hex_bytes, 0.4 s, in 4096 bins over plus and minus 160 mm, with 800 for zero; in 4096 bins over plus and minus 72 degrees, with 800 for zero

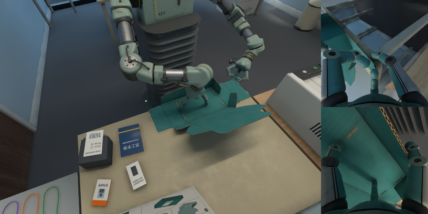R 118 677 534, -5 96 27, 76 -14 63, 142, tips 0 -83 146, 71 41 147, -71 41 147. L 378 714 680, -56 58 -59, 27 80 53, 9, tips 0 0 146, 16 -10 108, -16 -10 108. Base. Camera 704, -6 81 58, 100 7 0

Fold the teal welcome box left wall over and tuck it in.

8008008008008008000F180080980C80080080080080080082F6CF733833813823EDF800800800800800800800800800800800800
